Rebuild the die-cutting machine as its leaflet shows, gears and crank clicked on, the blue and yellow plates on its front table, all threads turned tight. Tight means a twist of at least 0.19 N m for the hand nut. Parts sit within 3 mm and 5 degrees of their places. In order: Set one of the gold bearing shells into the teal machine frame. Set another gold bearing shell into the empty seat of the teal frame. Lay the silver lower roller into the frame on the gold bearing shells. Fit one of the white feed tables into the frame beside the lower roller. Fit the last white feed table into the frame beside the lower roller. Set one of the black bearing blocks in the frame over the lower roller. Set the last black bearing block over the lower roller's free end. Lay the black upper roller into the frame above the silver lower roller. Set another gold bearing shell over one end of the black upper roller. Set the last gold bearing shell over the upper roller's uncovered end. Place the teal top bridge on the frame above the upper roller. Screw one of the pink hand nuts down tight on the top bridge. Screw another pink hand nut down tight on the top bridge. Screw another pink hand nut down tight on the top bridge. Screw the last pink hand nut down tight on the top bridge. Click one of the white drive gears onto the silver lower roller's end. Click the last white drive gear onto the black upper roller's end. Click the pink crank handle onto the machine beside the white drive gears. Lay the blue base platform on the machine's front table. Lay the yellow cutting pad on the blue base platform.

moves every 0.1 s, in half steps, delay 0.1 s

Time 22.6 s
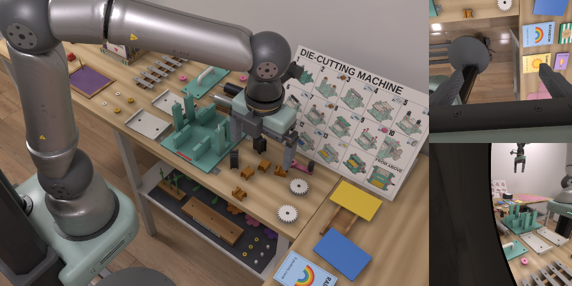C548 R521657386500600500578500437110e432581391

hold
R498512510500490500500
R493532523500472500460
R488560539500454500460
R484590552500442500460
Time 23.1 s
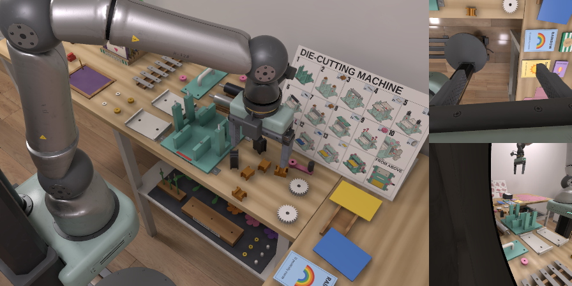C548 R519664390500600500589500454071e432581391

R482608558500434500470
R482614558500430500500
R482614558500430500500
R482614558501430498500
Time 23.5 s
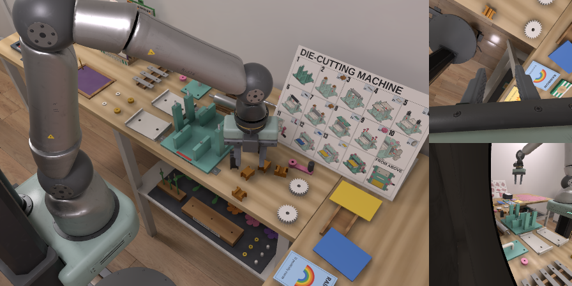C548 R515689403499600500600501505041e440582394

R482614558501428498500
R482614553500430500500
R484616552500434500500
R484614552500438500500
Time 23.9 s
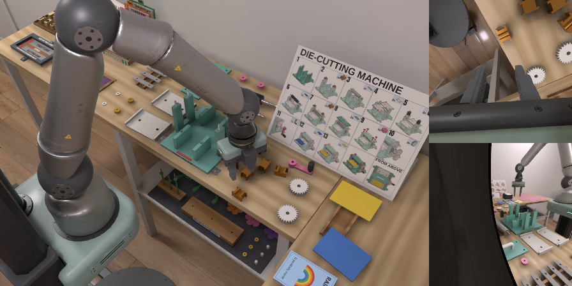C548 R511715416500600500583500556041e455588397

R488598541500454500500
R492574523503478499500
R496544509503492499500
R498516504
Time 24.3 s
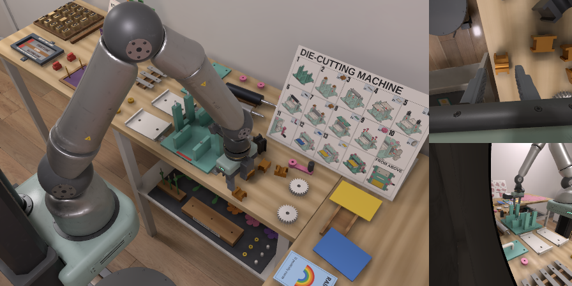C548 R509732422500600500568500573041e468596401

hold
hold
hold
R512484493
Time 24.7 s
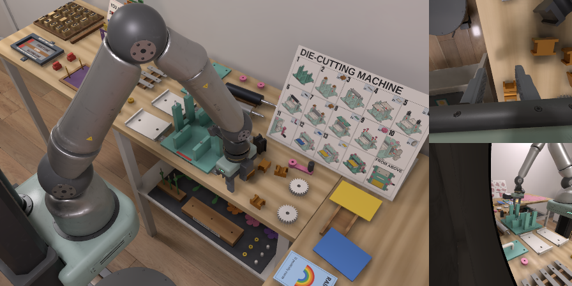C548 R509733422500600500568500573041e468596402

R530472483
R551478471498498499500
R563494465
R546514473
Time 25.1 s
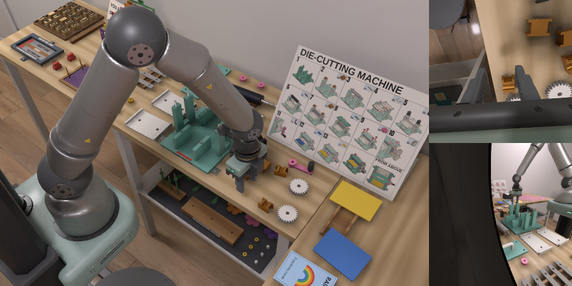C548 R519729416500600500567500574041e469597397

R519528487
R505522498
hold
R500500500
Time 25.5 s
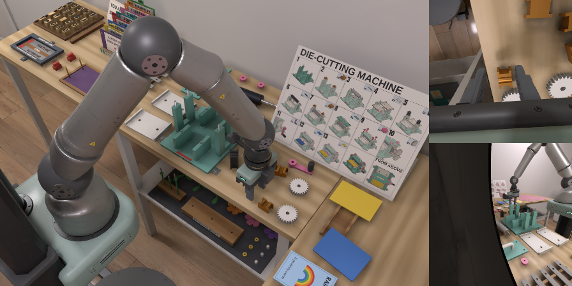C548 R522733415500600500567500574041e473600397

hold
R503498499
R513480491500498500500
R525468485502496501500
R525494485502496501500
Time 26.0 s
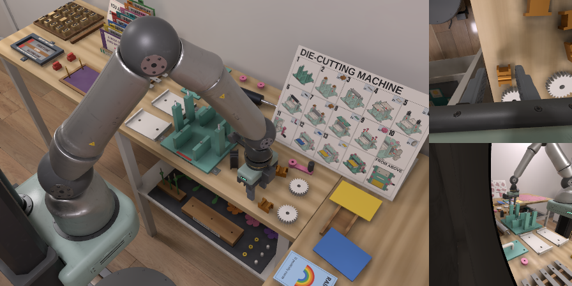C548 R524730413500600500567500575041e472599395

R518528491
R509528495500498500500
hold
hold
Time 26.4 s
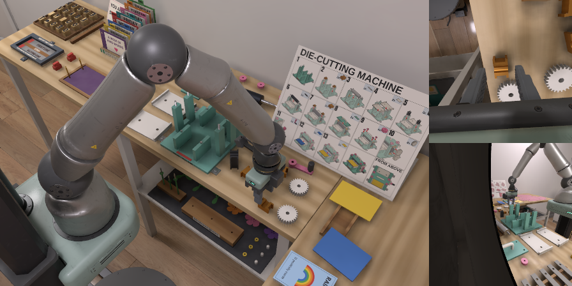C548 R527733412500600500565500576041e476602394

hold
R502522501
R502542501
R500546500
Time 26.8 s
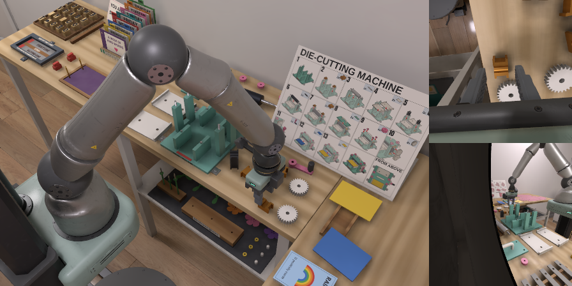C548 R527736412500600500565500576041e479604395

R500538500
R500522500
R500506500498500499500
hold
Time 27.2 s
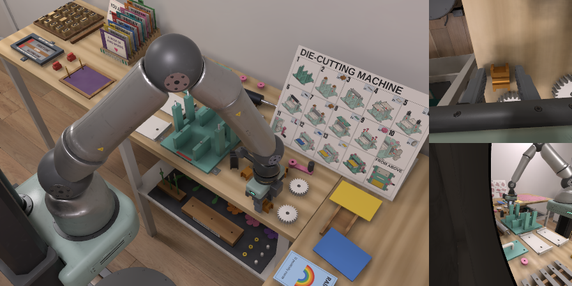C548 R527743411500600500565500576041e482607396

hold
R500500500
R500500500500500500475
hold
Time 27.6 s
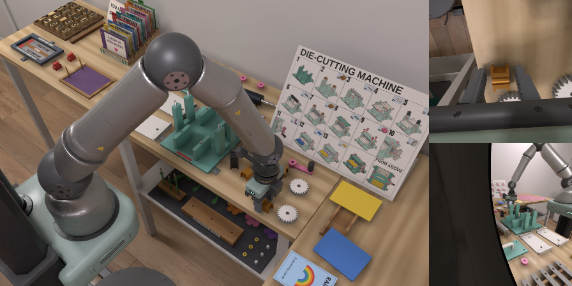C548 R527743412500600499565500576036e482607396

hold
hold
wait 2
R500470500500502500500
R496438503500508500500
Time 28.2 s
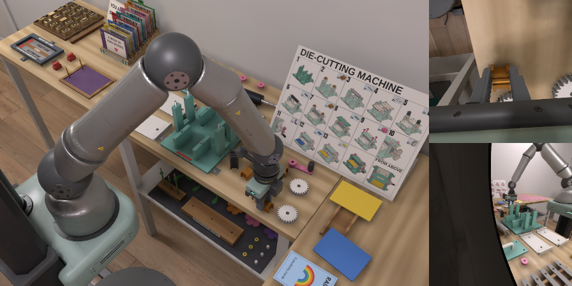C548 R528740412500600499566500576025e480606396

R485412517500522500500
R477398535502536501500
R462400557500544500500
R447412575500548500500
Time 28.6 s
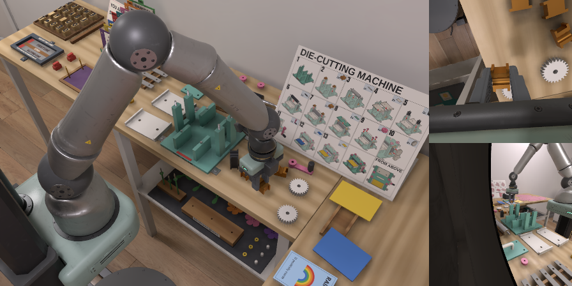C548 R522719419501600500582499557025e465594399

R439424588499552502500
R434434593501554503500
R432444598502554501500
R431452600500554500500
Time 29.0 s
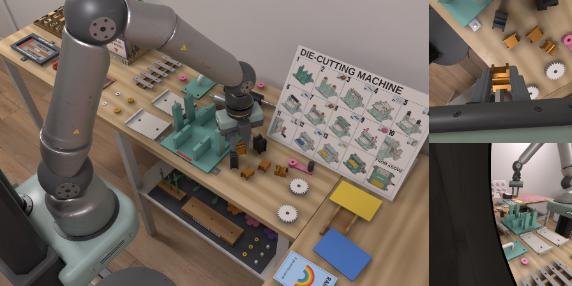C548 R508704440500600500598500520025e448586406

R430460602499554502500
R428464606502556501500
R428470606502554501500
R426474606500554500500
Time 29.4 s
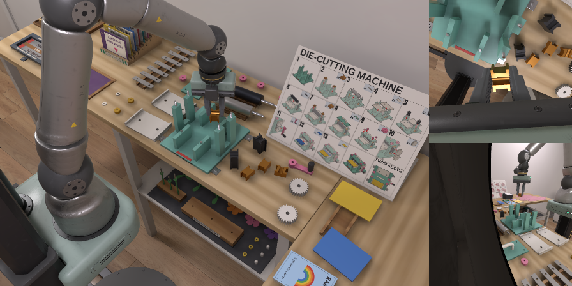C548 R492696463500600500598500479025e439585411

R427482607500552500500
R426492605502550501500
R432508598501544503500
R443524584499534502500
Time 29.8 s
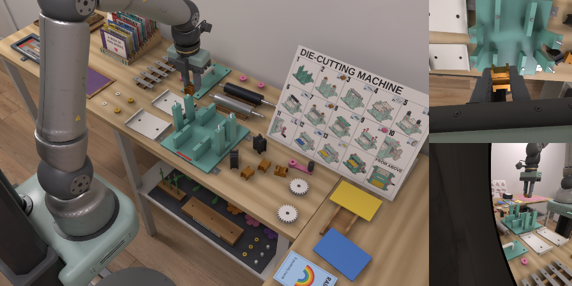C548 R476694486500600500583500444025e437587421

R465538550500520500500
R488544516
R500530500
hold
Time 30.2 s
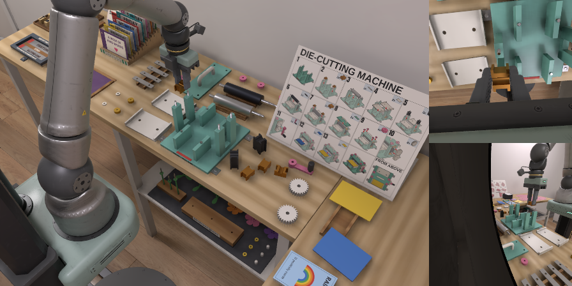C548 R471703492500600500578500437025e439590428

hold
hold
R500500500
R498504499
R498508499
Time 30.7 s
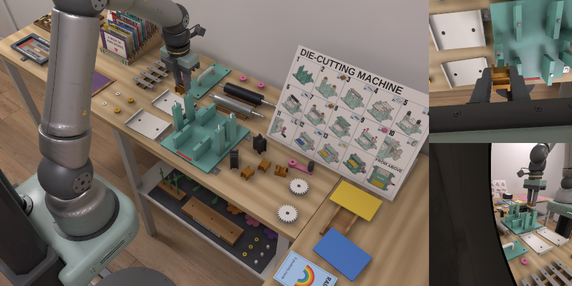C548 R471703492500600500578500437025e439590428

R500510500
R501510498
R499512497
R498512499
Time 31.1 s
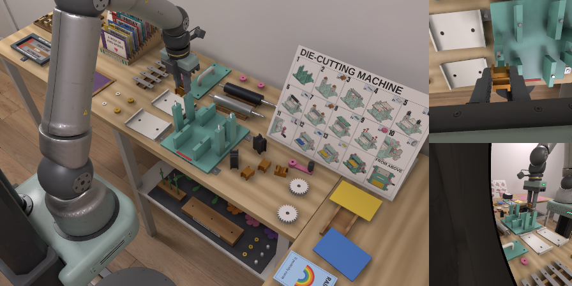C548 R471705492500600500578500437025e440590429

R498510499502498501500
R498510499
R498510499
R500510500
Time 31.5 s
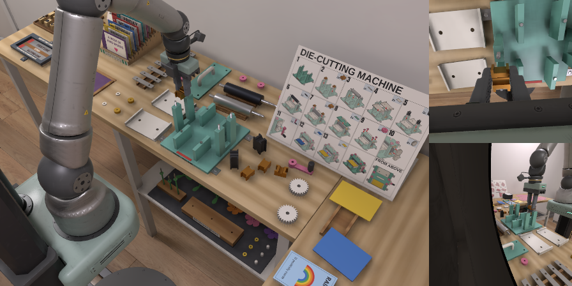C548 R471708492499600501578501438025e440591429

R500510500
R498510499
R498510499499500502500
R498510499
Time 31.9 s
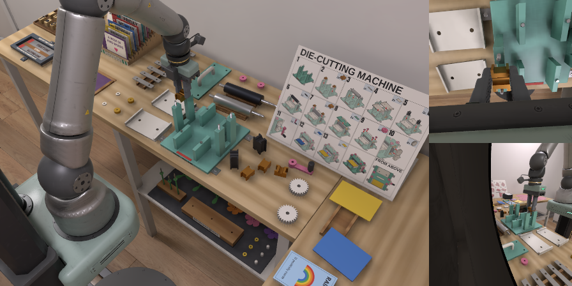C548 R470710492499600501578501438025e441592431

R500512500
R500510500
R500510500
R500510500
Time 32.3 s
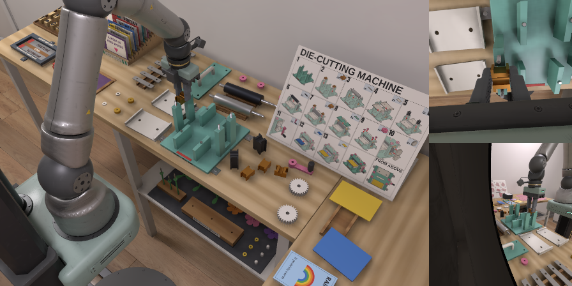C548 R470713492499600500578501438025e442593432

R500508500
hold
hold
R498516499497500501508
